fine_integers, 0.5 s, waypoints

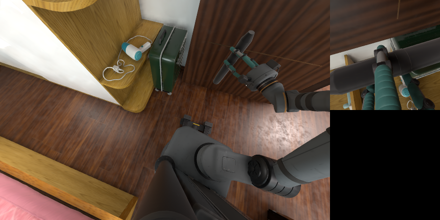R 542 120 632, 64 75 -15, 30 -42 -86, 63. Base. Camera -11 196 1039, 32 18 -93, 49 -87 0
54198,12047,63241,-17994,1646,-8914,6272,0,0,0

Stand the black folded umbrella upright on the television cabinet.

54272,12056,66455,-17979,1629,-8928,5051,0,1,2
